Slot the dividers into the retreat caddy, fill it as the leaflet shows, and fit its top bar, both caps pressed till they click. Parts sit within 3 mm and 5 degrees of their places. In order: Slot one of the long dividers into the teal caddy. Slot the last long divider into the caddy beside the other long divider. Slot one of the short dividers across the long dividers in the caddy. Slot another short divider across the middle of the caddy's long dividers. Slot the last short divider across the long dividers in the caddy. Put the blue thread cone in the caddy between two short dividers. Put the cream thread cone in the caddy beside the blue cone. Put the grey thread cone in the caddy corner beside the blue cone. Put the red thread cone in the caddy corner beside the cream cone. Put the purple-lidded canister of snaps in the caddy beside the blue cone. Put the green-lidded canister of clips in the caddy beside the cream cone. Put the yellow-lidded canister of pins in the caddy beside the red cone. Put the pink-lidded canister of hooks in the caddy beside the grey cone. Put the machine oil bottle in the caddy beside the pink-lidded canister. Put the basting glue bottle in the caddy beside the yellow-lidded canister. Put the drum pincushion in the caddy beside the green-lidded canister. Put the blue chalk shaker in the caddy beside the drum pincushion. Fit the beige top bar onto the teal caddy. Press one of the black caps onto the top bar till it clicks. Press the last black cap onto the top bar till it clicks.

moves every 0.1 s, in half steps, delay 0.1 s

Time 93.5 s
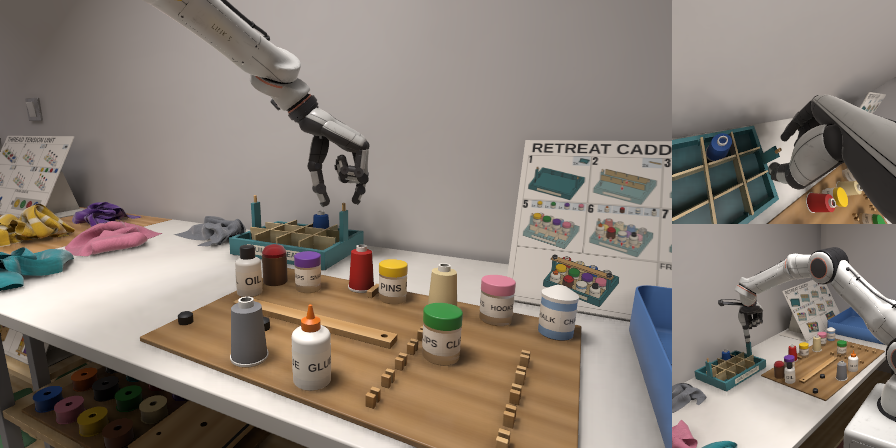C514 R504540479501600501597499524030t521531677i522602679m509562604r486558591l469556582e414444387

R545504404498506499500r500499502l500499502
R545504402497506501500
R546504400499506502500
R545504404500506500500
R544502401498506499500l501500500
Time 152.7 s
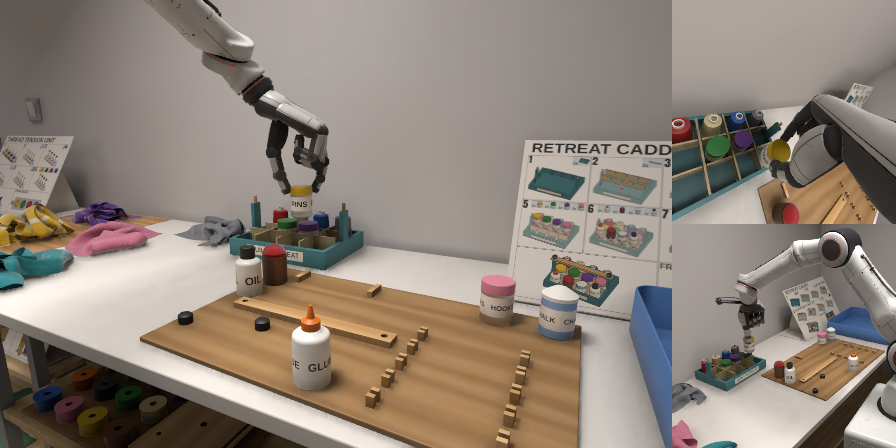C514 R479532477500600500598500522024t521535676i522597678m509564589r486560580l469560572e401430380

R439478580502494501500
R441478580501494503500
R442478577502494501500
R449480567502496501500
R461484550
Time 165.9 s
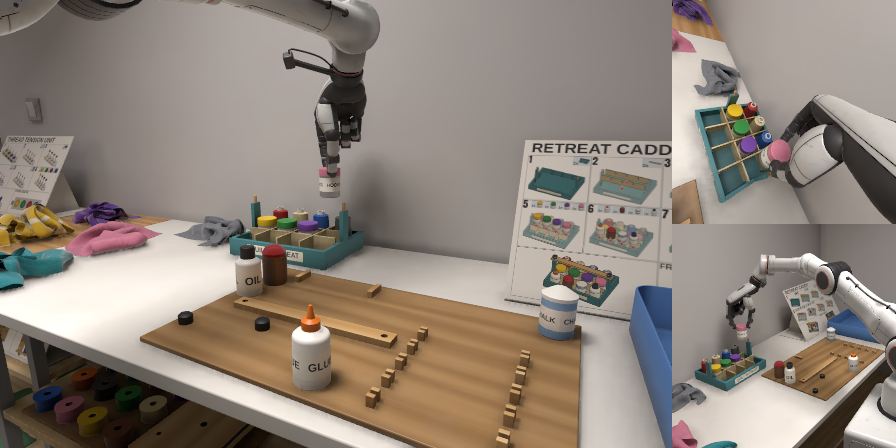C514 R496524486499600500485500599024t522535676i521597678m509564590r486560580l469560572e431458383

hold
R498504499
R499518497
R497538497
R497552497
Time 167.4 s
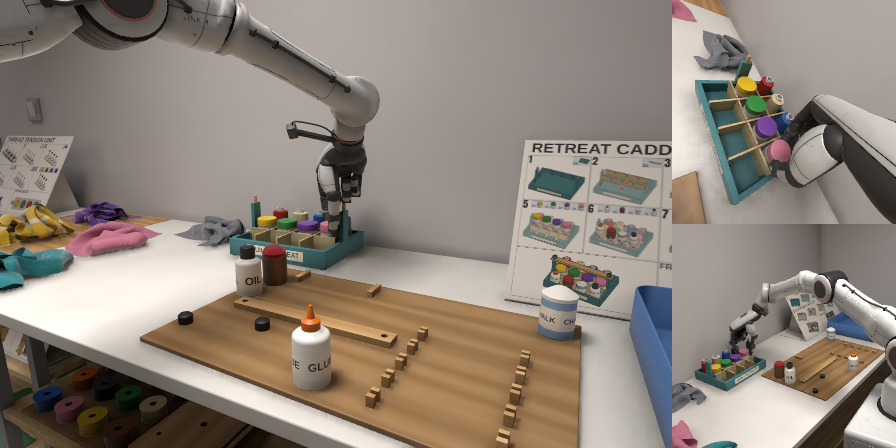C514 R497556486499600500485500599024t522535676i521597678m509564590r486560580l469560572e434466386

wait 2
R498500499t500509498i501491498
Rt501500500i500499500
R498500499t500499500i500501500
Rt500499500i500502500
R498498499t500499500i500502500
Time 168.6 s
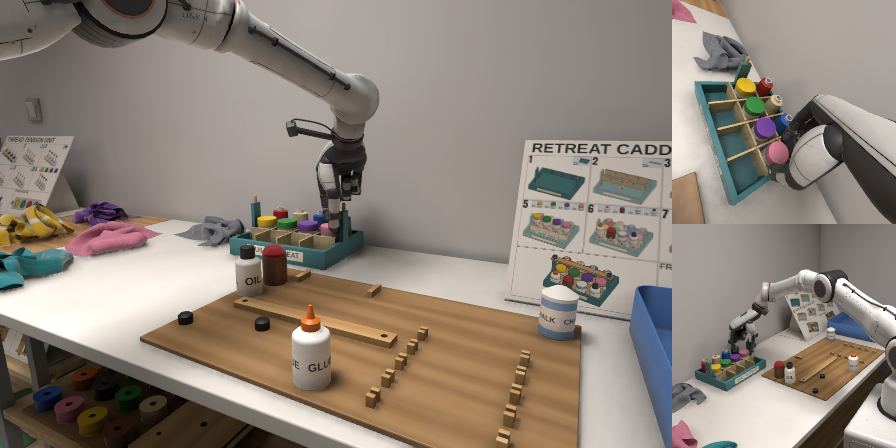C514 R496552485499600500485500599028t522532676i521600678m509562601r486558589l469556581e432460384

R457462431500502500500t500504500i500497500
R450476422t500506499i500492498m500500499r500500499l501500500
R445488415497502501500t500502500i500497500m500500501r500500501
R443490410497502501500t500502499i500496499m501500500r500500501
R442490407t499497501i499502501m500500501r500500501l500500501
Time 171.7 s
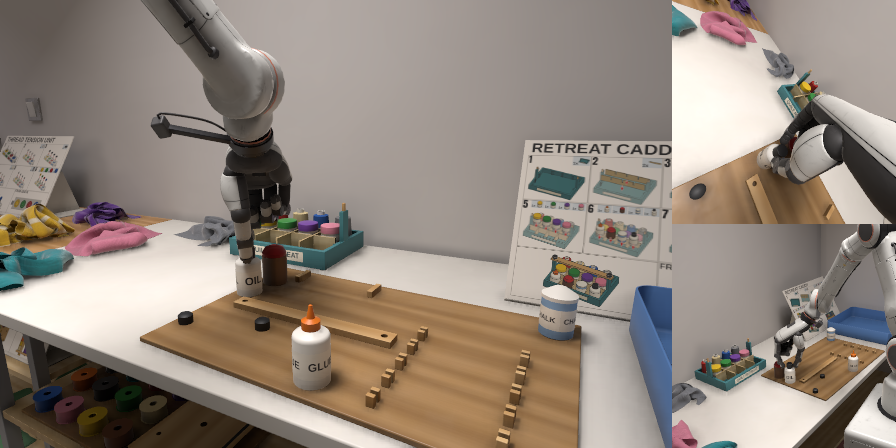C514 R460553428500600500490500600014t521542676i522592678m509562605r486557594l469555585e407418352

Rt500503500i500495500
Rt500504500i501495500
Rt500499500i500498500
Rt500506498i501494498m500500499r500500499l501500499
Rt501513496i502487496m500499495r500500496l501501496
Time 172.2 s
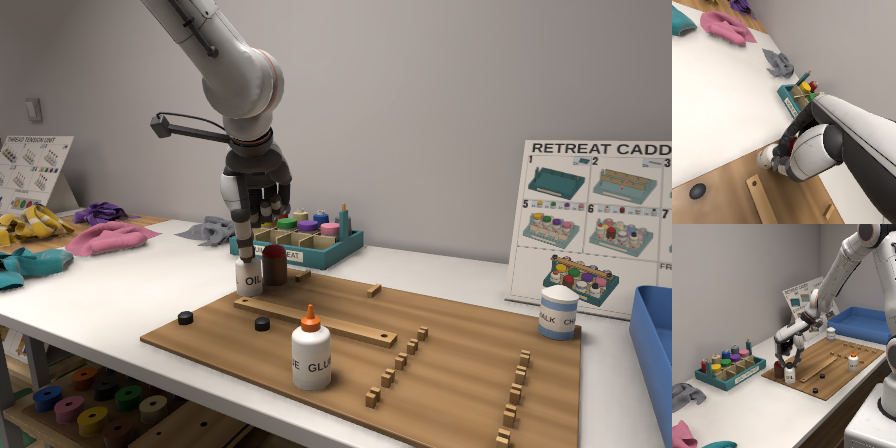C514 R460553428500600500490500600010t521543677i522587678m509562605r486557594l470555584e407418352

Rt502519494i503483494
R499496497t502518495m500500495r500500496l501501496
R498482499t502518495i503483494m500500495r500500496l501501496
R500460500i502483495r500500496
R501434503m500500496r500501496l500501497
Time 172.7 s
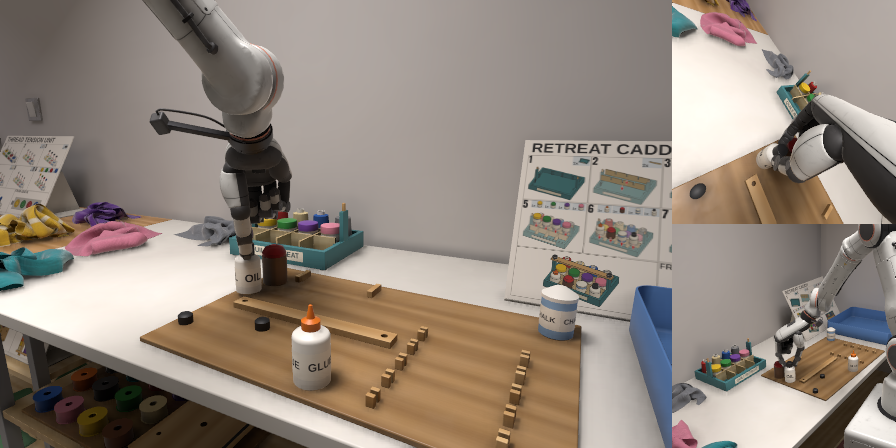C514 R460549428500600500490500600007t521545676i523586678m509562597r486557587l470557578e405417351

R503414508m500500496r500501496l500501497
R514408522500498500500
R525416540m500500496r499501496l500501497
R539450562499496502500
R550486578i503483494m500501497r499501497l500501498
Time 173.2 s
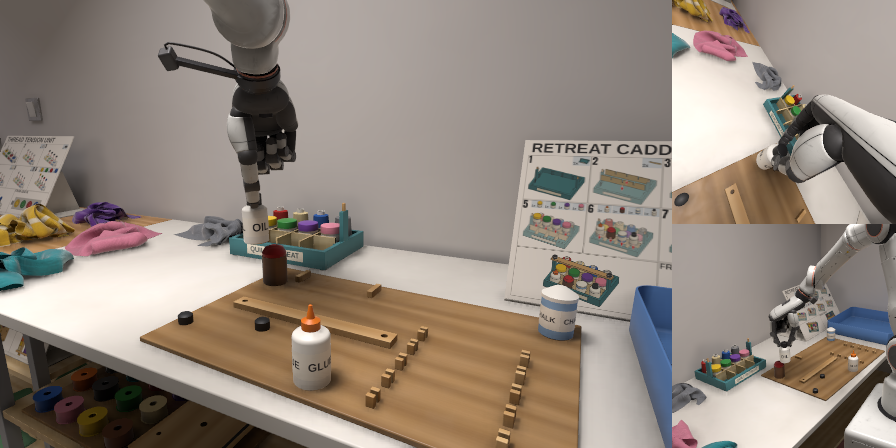C514 R466528436500600500488500599007t521545676i522586678m510562591r486558581l469559573e402415350

R557512586499498502500
R553522584500498500500m500502498r500502499
R555526585503498499500
R555526585503498497500
R552524579503498497500
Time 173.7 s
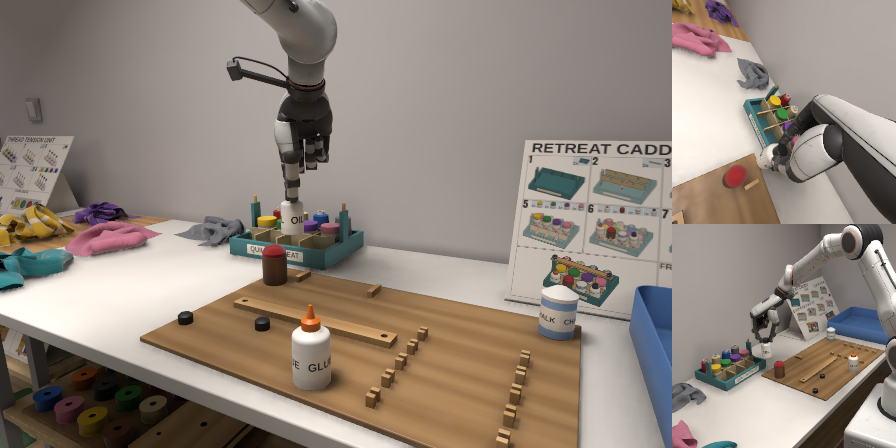C514 R481534460499600498486501599009t521545676i522586678m510564589r486560580l469559573e419431367

R544520571
R534516555
R522510534
R512502517
R503498503503500497500
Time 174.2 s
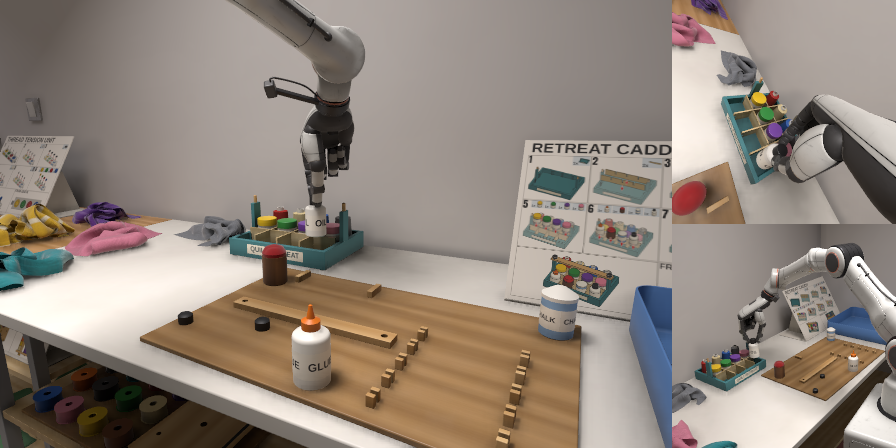C514 R489538473499600499485501599009t521545676i522586678m510564589r486560580l469559573e426443376

hold
hold
R500510500
R498524499
R498538499
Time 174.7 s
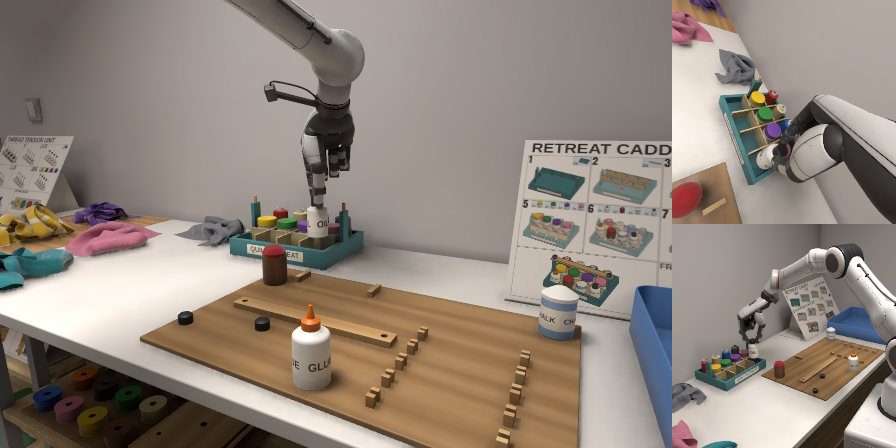C514 R489541473500600500485500599009t521545676i522586678m510564589r486560580l469559573e426444376

R501542498502500501500
R501542498
R499534497
R499522497
R499514497
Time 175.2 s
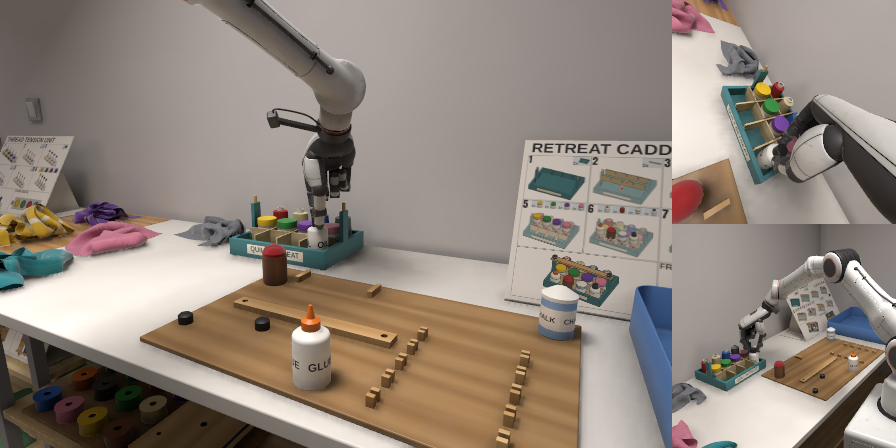C514 R490551473499600500485500599009t521545676i522586678m510564589r486560580l469559573e428447377

R498506499
Rt503518495r500501499
hold
hold
R500500500t501509498i501492498
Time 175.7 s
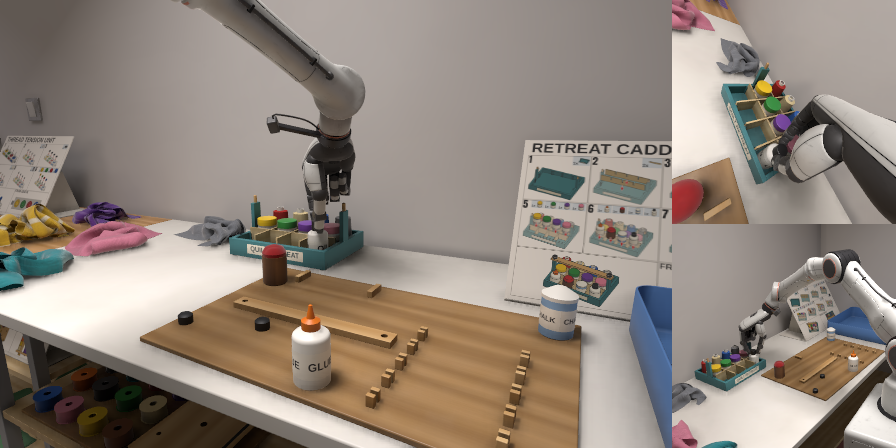C514 R490552473499600500485499599009t522545676i522586678m510564589r486561579l469559572e429448378

R500502500t499500500i500500501r500499500
R499502497t500499500i500501500
Rt500499500i500501500
Rt500498500i500501499
R498494499t500501500i500499500
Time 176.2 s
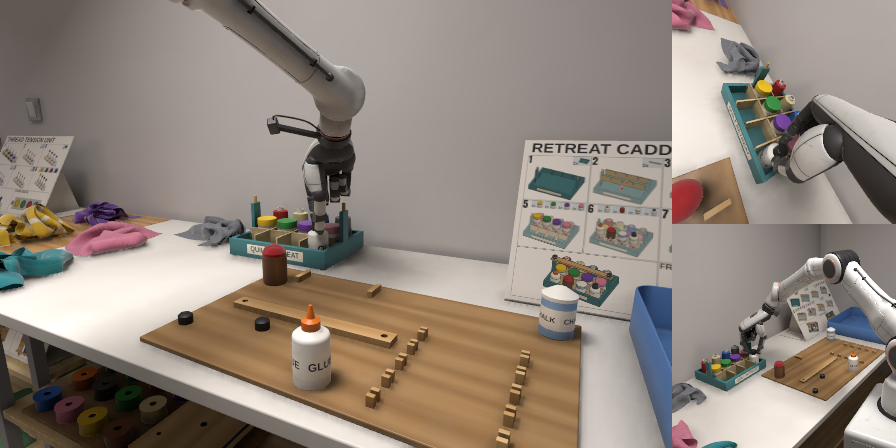C514 R490553473499600500485499599012t522543676i522588678m510564589r486560580l469559572e429448378

R498478499t500496500i500505500m500500501r500500501l500500501
R499462493t500496500i499506500m500500503r500499502l500499502
R499454469t500496500m499498510r500498509l501497507
R498458437m499499506r500498507l501498505
R500468414m499499509l501497505
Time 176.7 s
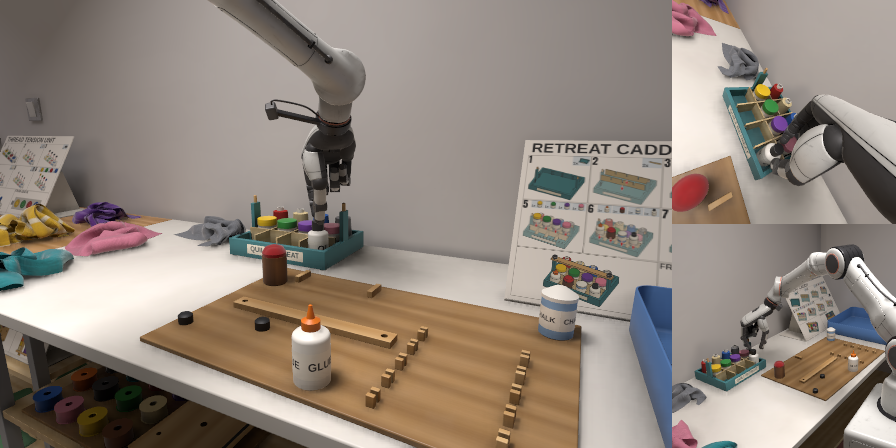C514 R490544466500600501485499599019t521539676i522595678m509562596r486558587l469556578e426441373

R499480402499500502500m500500508r500500503l501498504
R499488394
R499492394497502501500r500500503l501500503
R500494396m500500502r499500503
R500496396r499500503l500501502
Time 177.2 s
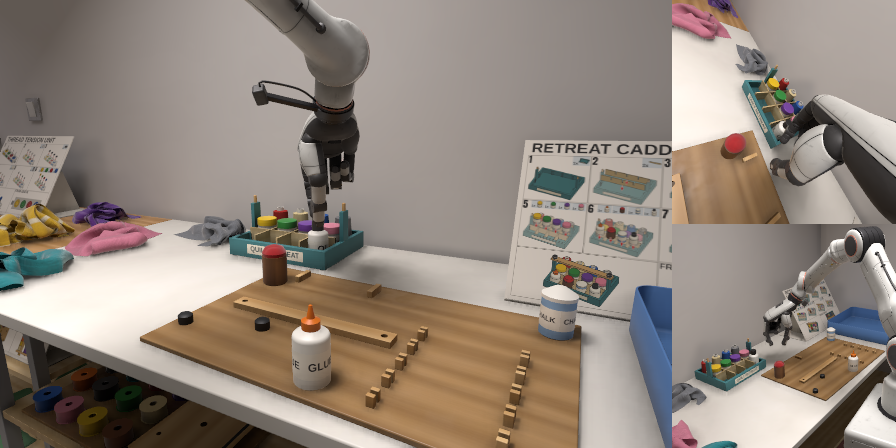C514 R490541439500600501487499599019t521539676i521595678m509562604r486557592l470555583e422429358

R500496394
R499496394497502501500
R498496395
R498496395
R499496394497500503500
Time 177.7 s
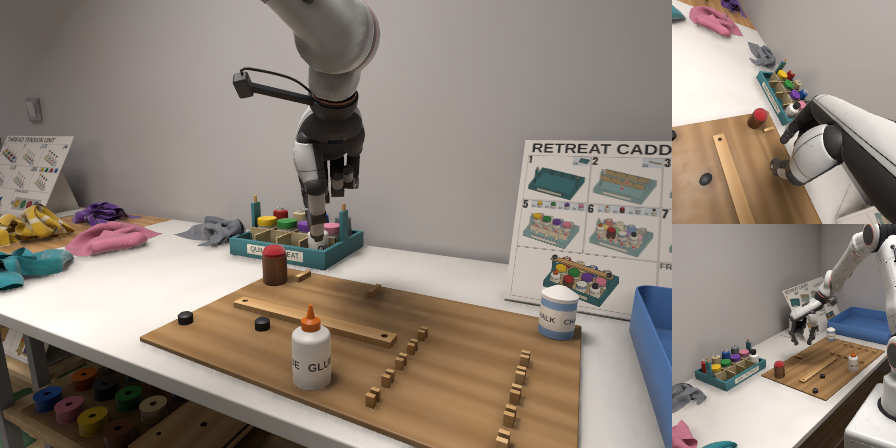C514 R490540413501600502488499599019t521539676i521595678m509562605r485558593l470555584e418423348

R500494396497502503500
R500494394
R499496392
R500498396497502501500
R499500394
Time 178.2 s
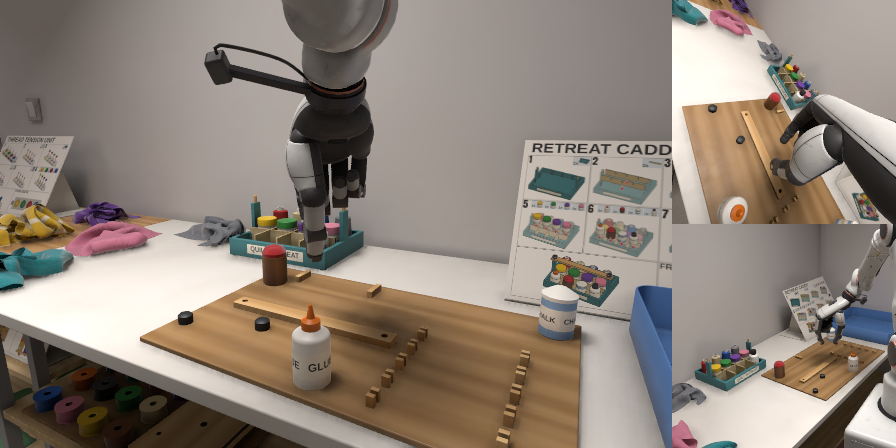C514 R490539382501600501490499599019t521539676i521595678m509562605r485558593l470555584e414418335

R500504401
R499508411
R498514437
R499516464
R499510482
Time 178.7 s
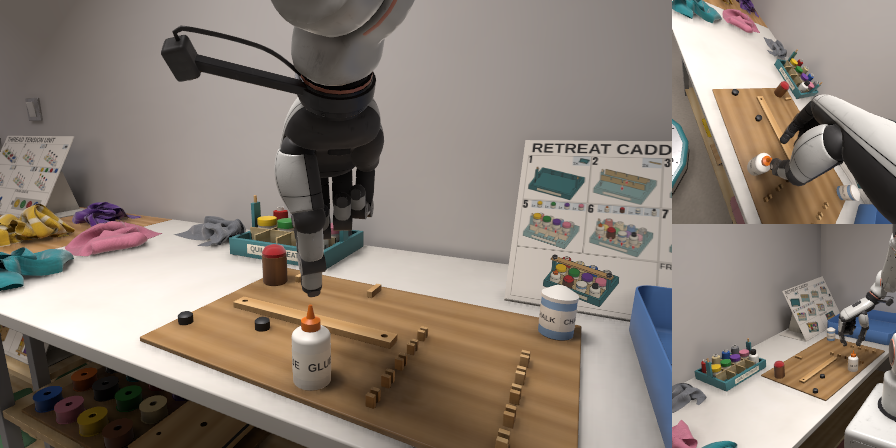C514 R490541362500600501490499599019t521539676i521595678m509562605r485558593l470555584e414418329

hold
R498498499
hold
hold
hold
R500512500
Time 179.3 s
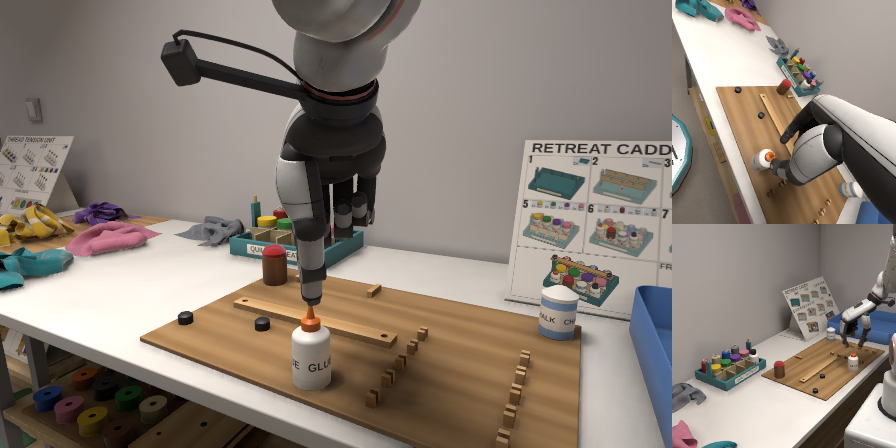C514 R490542361500600500490500599019t521539676i521595678m509562605r485558593l470555584e415418329

R499526502
R499540502
R497546501
R498542499
R498530499t500502500i500497500
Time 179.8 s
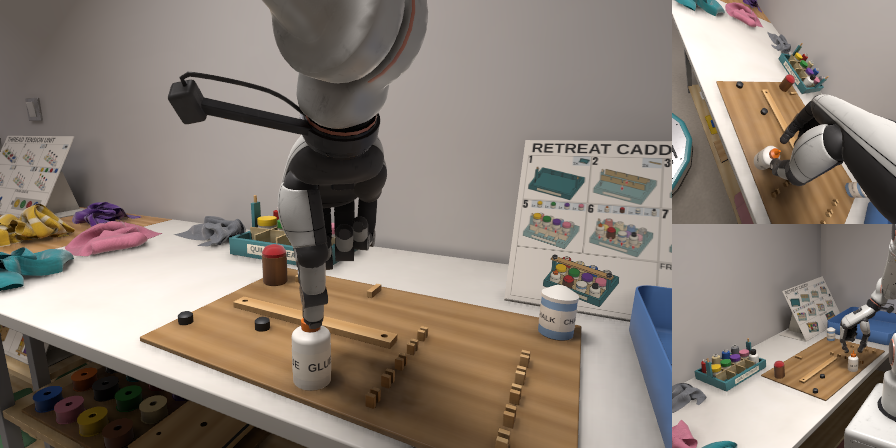C514 R490551361499600500490500599019t521539676i521595678m509562605r485558593l470555584e421422329

R498514499t500505500i500495500
R497506501i500495500
Rt500504500i500494500
Rt500504500i500494500
R498498499t500499500i500499500
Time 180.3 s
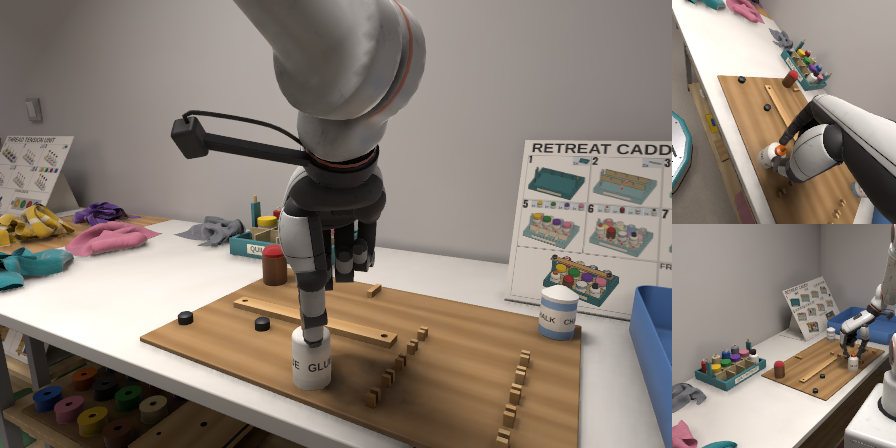C514 R491554361500600500490500599012t521543677i522590678m509562605r485558593l470555584e422422329

Rt500505499i501494498m500500499r500500499l500500499
Rt500505498m500500496r500500497l501501497
Rt501507498i501494498r500500496
Rm500500496l501501497
Rm500500497r500500498
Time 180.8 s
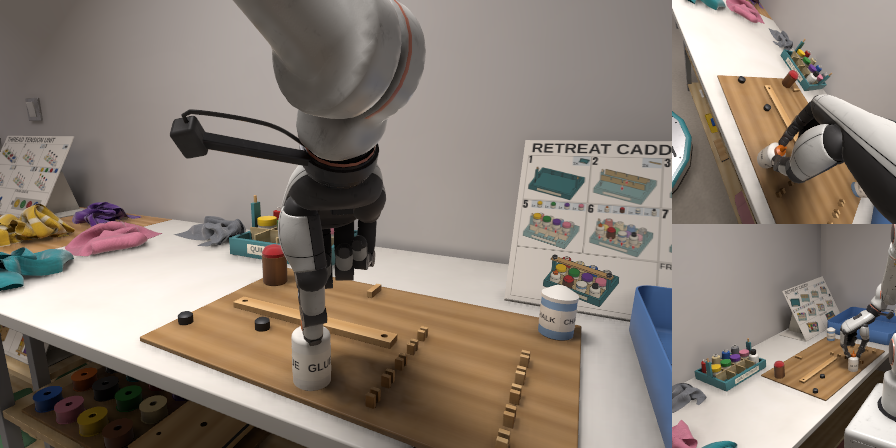C514 R491554361500600500490500599008t522545676i522586678m509562601r486558590l470556581e422422329

Rt500505499r500500498
Rl500500499
R497500501
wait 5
R497482501
R497462503
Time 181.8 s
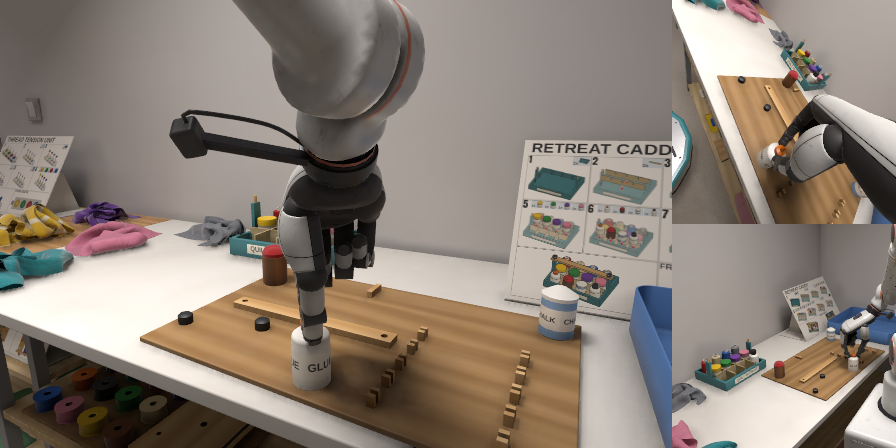C514 R490554361500600500490500599007t521546676i522586677m509562600r486558588l469556580e422422329

R492440516500502500500
R488430536500506500500t501507499i500494499m500500498r500501499l501500499
R479436563500512500500t501508498i500493498m500500497r500501498
R472452584500518500500t501508498i501492498r500501498l501501498
R471470592500522500500t501510497i501491497m500500498r500501498
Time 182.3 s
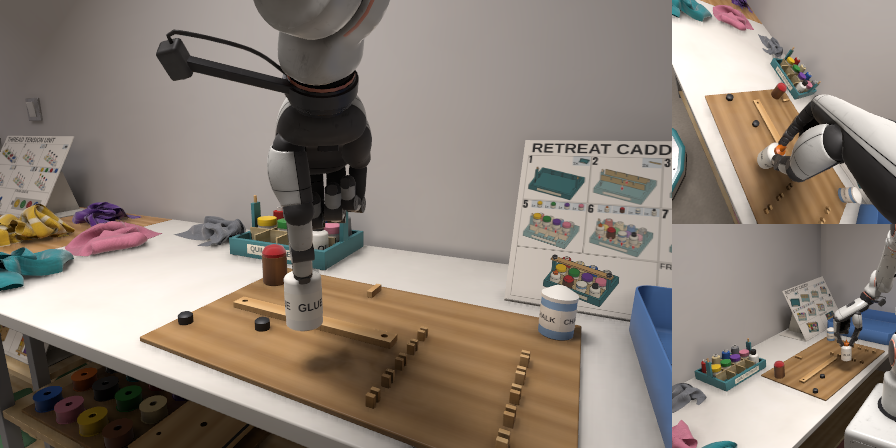C514 R487538374500600500498500600006t522547676i522585678m509562597r486558587l470557578e408415332

R470478598502528501500t501511497i501490497m500500498r500501498l500501498
R467486599503530499500i502489497m500500497r500501497
R467490599501530498500t501512497i502488497l500500498
R467492599501530498500t501513496i502487496m500500497r500501498
R466492601503530497500t502515496i502486496r500501498l500501498
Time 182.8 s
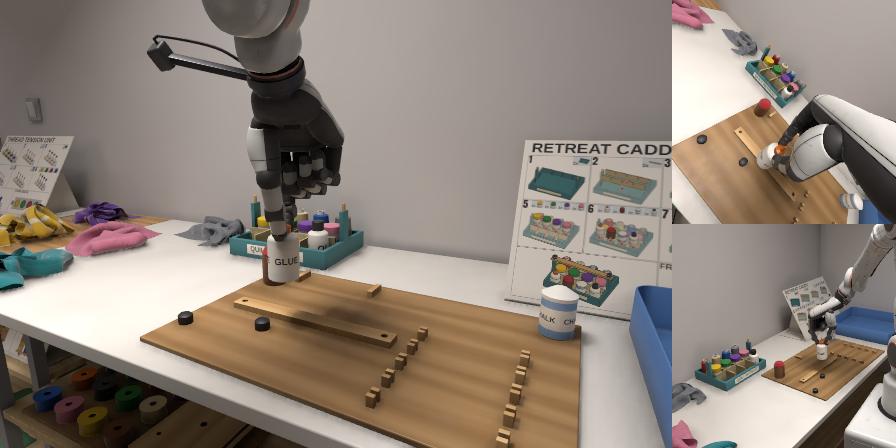C514 R478535401499600499526502597006t522547676i522585678m510563594r486560583l469558575e396412338

R467492599503530497500t502516495i502485495m500501498
R468492598503530499500t502517495i503484495m500501498r499501498
R473492587503526497500t502518495i503483494m500501498r499501498l501501499
R474492580503524497500
R476492571501520498500
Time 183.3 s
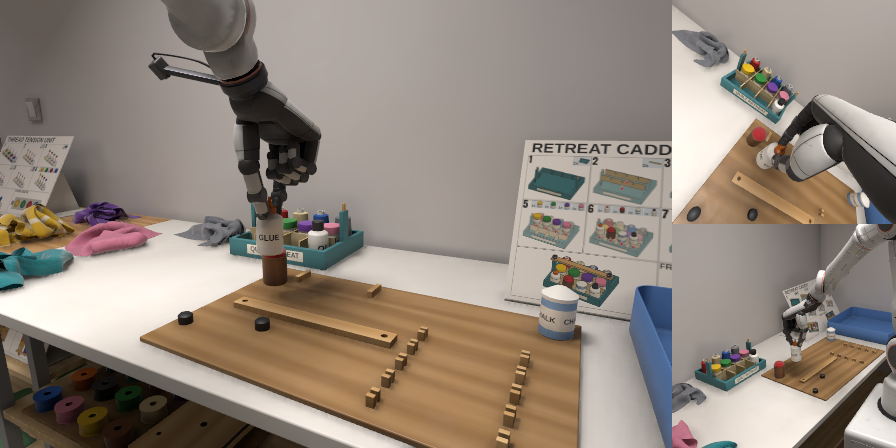C514 R471533424499600500548501588006t522548676i523585678m510564591r485561581l469559574e392411342

R480494561501518498500
R485494557503516499500m500500499r500500499l500500499
R485494552503516499500
R483494552501516498500
R483492552501514498500
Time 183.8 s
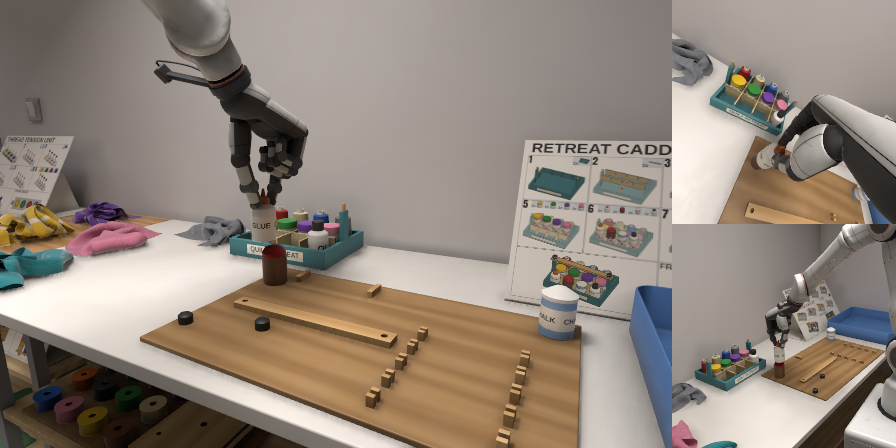C514 R466532442499600500563501578006t522548676i523585678m510564590r486561580l469559572e391412348

R483494552503516499500
R483496552503516499500
R479494559501518498500
R478492571501522498500
R476492579501524498500
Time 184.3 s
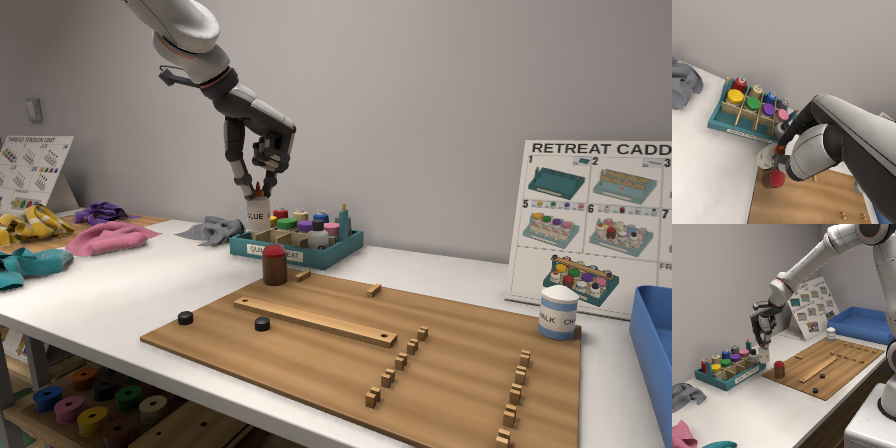C514 R461531456500600500574500568006t522548676i523585678m510564590r486561580l468559572e391414355

R472494589500526500500
R470496594500528500500
R469502596501528498500
R469510596501524498500
R472526584501518498500
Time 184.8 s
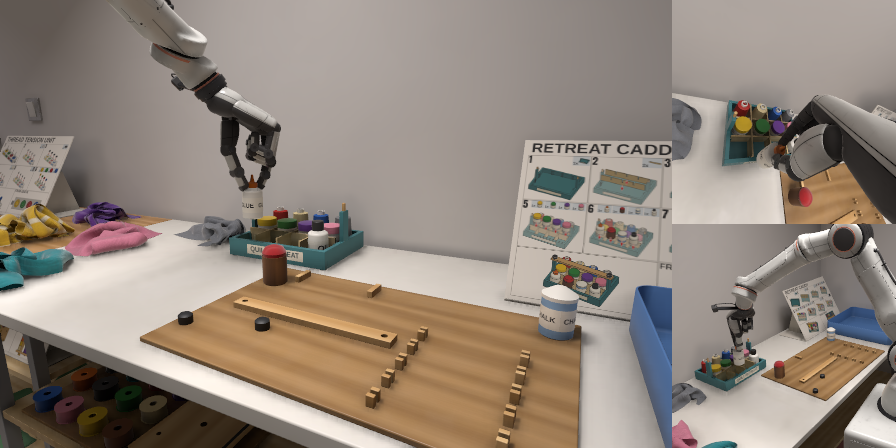C514 R454531481499600500588500547006t522548676i523585678m510564590r486561580l468559572e392422372

R479536565503510499500
R489538539503504499500
R495528515
R499514502
hold
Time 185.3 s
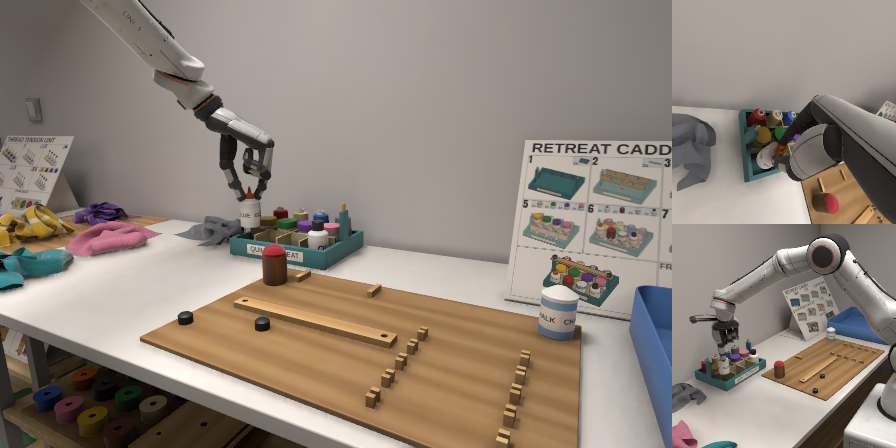C514 R450540494500600500592500540006t522548676i523585678m510564590r486561580l468559572e392432387

hold
hold
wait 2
R502496496
R503496495
hold
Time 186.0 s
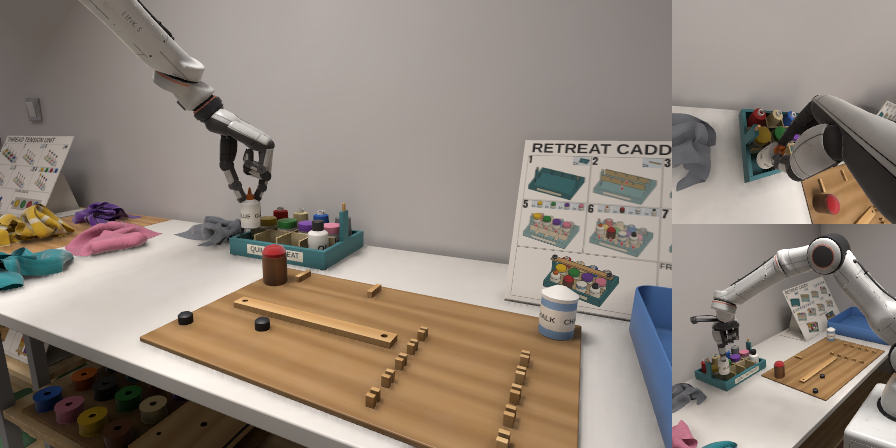C514 R450540494500600501591500540006t522548676i523585678m510564590r486561580l468559572e392432386

hold
R499510497
R499522497
R499538497501500498500
R501542498
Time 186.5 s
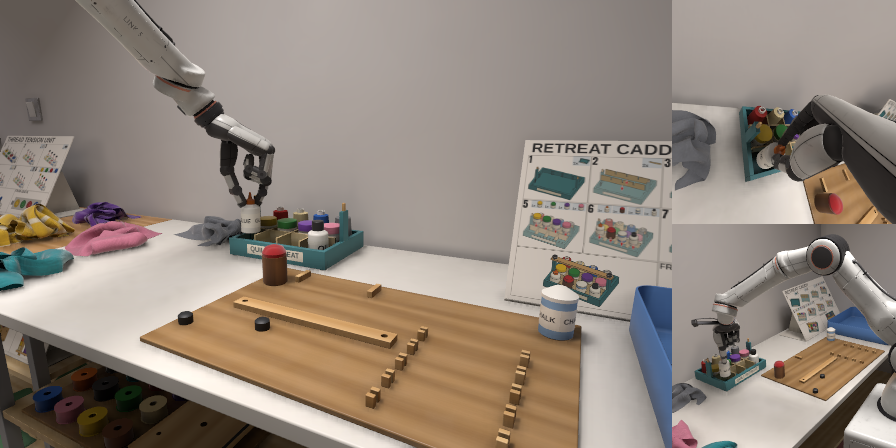C514 R450544494500600501591500540006t522548676i523585678m510564590r486561580l468559572e392433387

R499542497501500498500
R499532497
R499522497501500498500
R502514496
R501506498
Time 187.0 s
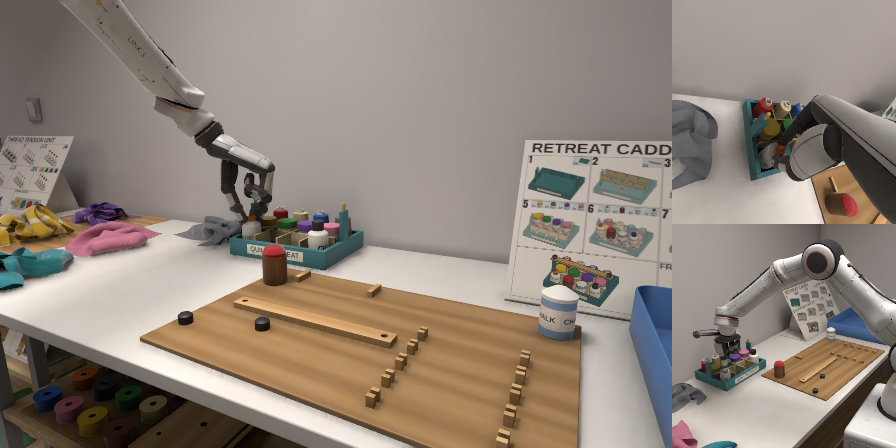C514 R450553494502600501591498540006t522547676i523585678m510564590r486561580l468559572e393436391

hold
R499502497
hold
Rt502513496i502487496
Rt500505499i500496499
R501500498t500499500i500501500
Rt500499500i500501500
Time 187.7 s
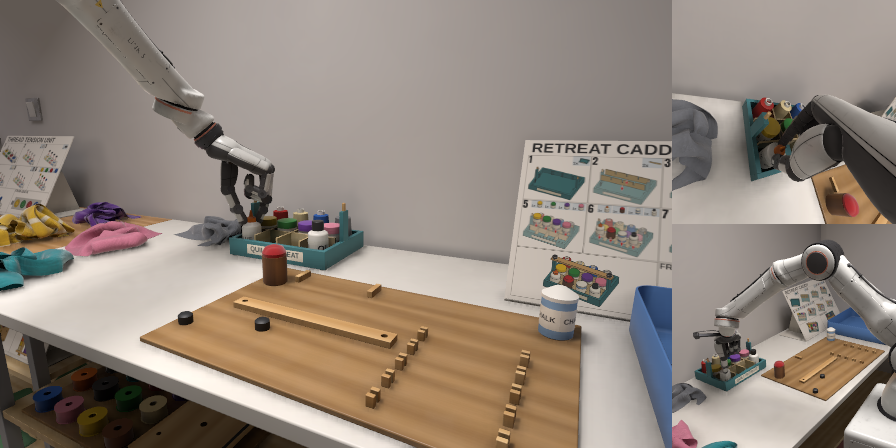C514 R450553494502600501591498540007t522547676i522585678m510564590r486561580l468559572e393437391

Rt500498500i500502500
R500498496t500498500i500502500
R500494496
R501478498t500492500i499508500m500500503r500498503l500499502
R503462495t500488500i499514500m499498509r500499505l501497507
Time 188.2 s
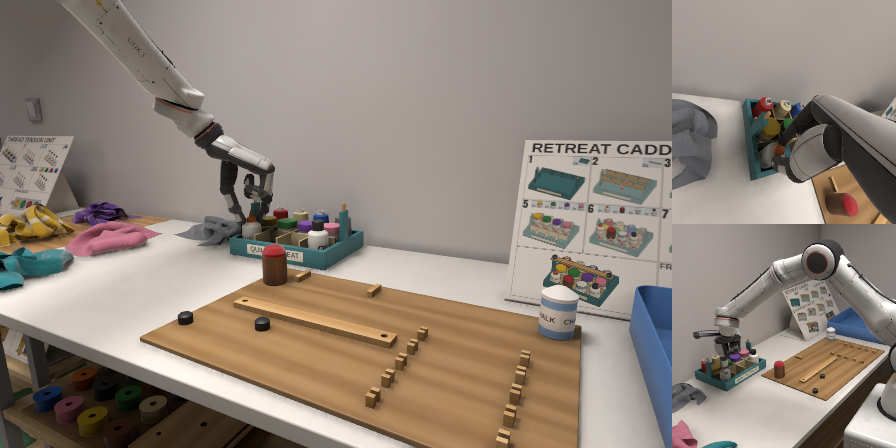C514 R450552494502600501591498540014t522542677i522590678m510564590r486560580l468559573e393436390

R511456467t500485500i499516500m499499506r500499505l501498504
R522460438500502500500m500497507r500498509l501498507
R531474415m500498506l501499506
R536490404499502502500m500500508r500499507l501499506
R537502400498504504500
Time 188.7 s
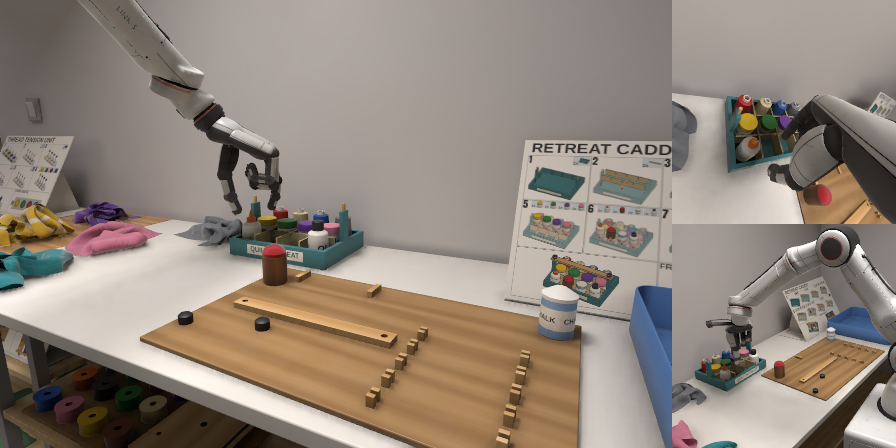C514 R455544480502600502592498539034t522528676i521605678m509560601r486557591l469556583e393428380

R539504397
R536504400497504501500
R536504398497504501500
R536502404
R532502411497502501500
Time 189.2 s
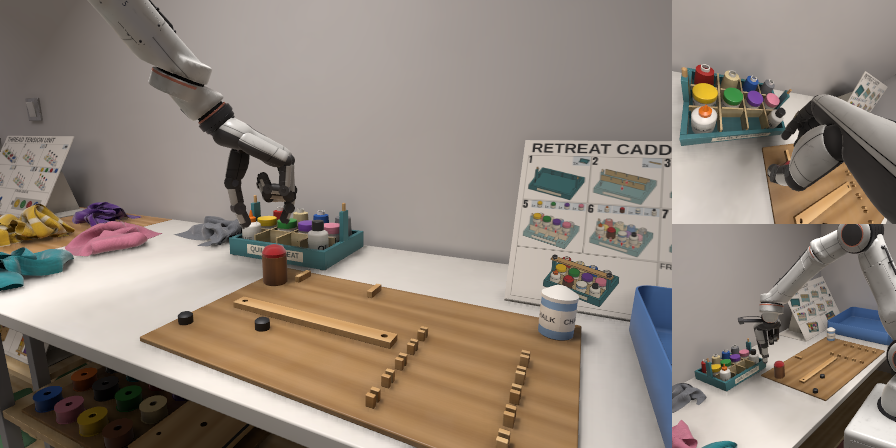C514 R466546450500600501593499537036t522527676i521606678m509562605r486557593l470556584e394418363

R524502434
R516502457
R507500479498502499500
R501498494500502500500
R498498499
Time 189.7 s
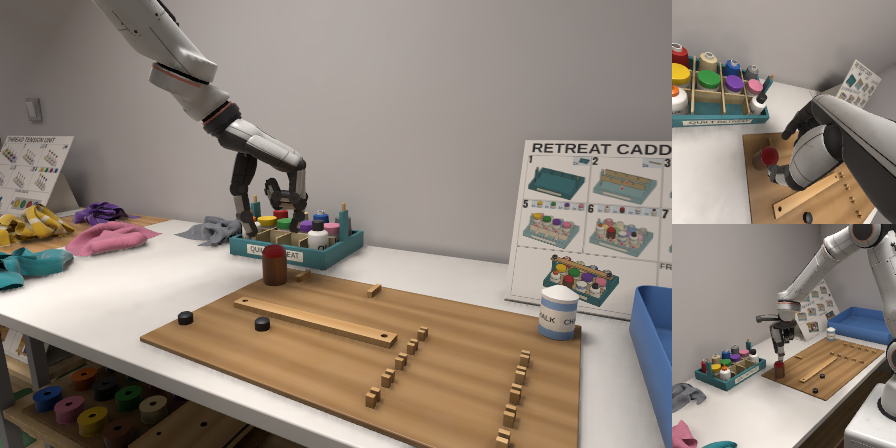C514 R470546440500600501593500536036t522527676i521606678m509562605r486557593l470556584e394416358

hold
R499500497
R501510498
R501522498
R500534500
R498542499
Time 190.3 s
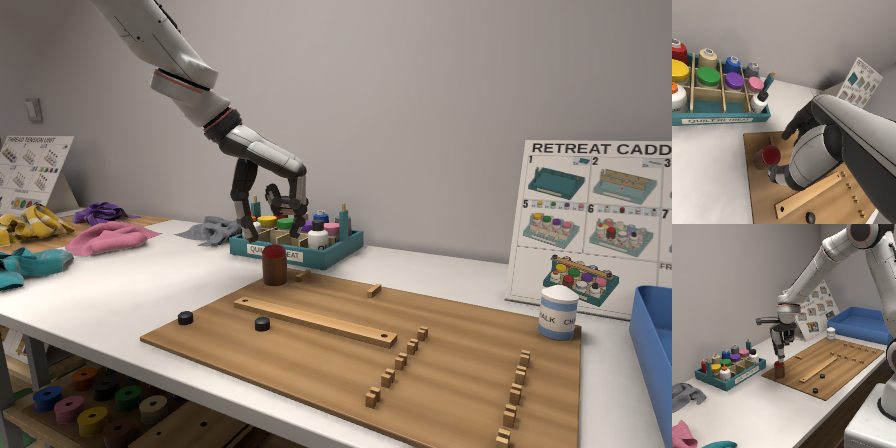C514 R470551440500600500593500536036t522527676i521606678m509562605r486557593l470556584e396417361

R499536497
R499524497t500503500i500497500
R499512497t500505500i500495500
R498506499t500505500i500495500
Rt500504500i500495500
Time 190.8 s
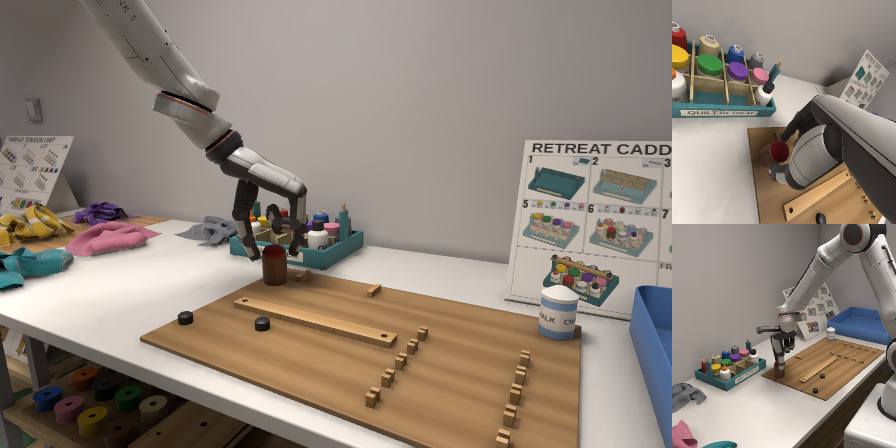C514 R470557440500600500593500536029t522531676i522602678m509562605r486557593l470556584e399420364

Rt500504500i500495500
Ri500495500
Rt500504500i500495500
Rt500502499i500497499
Rt500509498i501491498m500500497r500500498l501500498
Rt501516496i502484496m500499495r500500496l501501496
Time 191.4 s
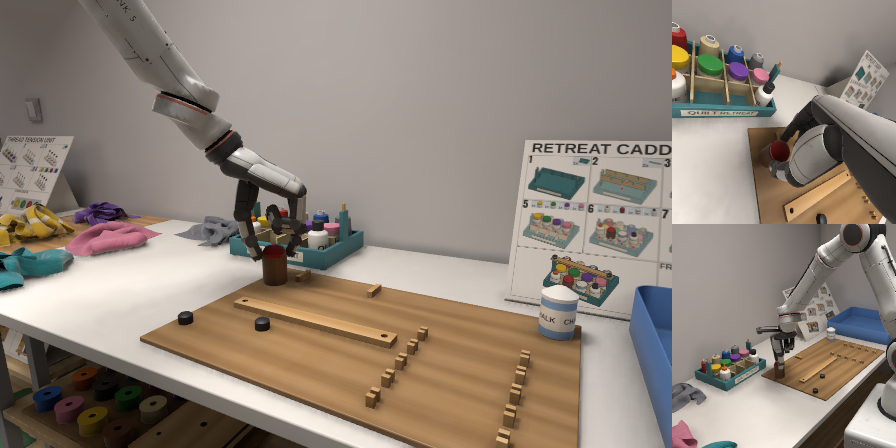C514 R470557440500600500593500535024t522534676i522597678m509562605r486557593l470556584e399420364

Rt501518496i502482496r500500496
R499496497t502518496m500500495r500500496l501501496
R499484497m500500495r500500496l501501497
R499468502t502518496r500501496l501501497
R498452519500504500500i502483495m500500496r500501496l500501497
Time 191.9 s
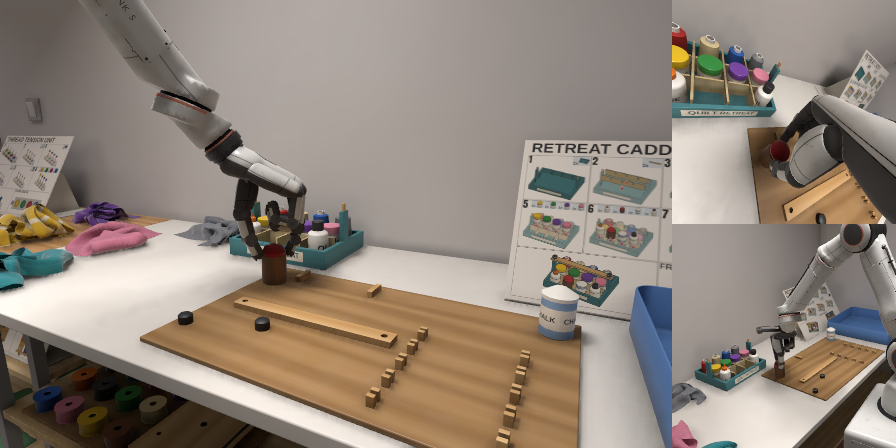C514 R470556440500600500594500535022t521536676i522596678m509562598r486557587l470557579e398419364

R495446540500508500500m500500496r500501496l500501497
R489456566500512500500
R485470584500518500500m500501496r500501496l500501497
R484480592500522500500
R485482594500522500500
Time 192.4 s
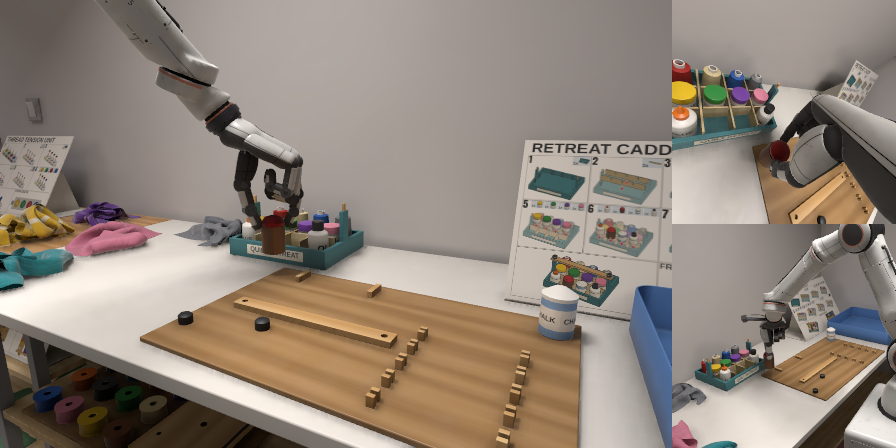C514 R468545456500600501597500524022t521535676i522595678m509562591r486559581l469559574e396422371

R487482591500520500500m500502499r499502499l500501499
R487482591500520500500
R485488584500518500500
R487496576500514500500
R493506554501508498500
